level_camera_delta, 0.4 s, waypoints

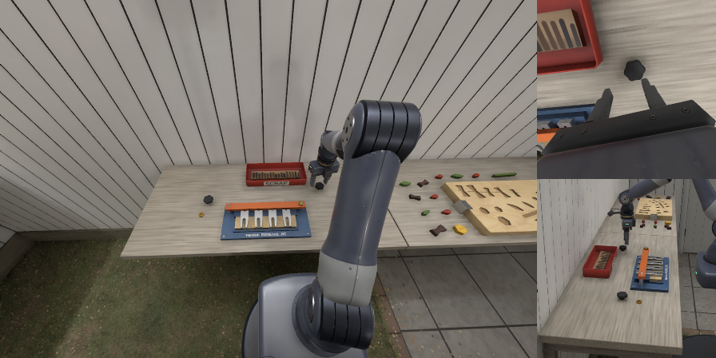R 225 607 520, 0 100 0, 98 0 22, 54. Base. Camera 673, 0 75 66, 100 0 0

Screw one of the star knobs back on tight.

R516522519501506500500 B500500500
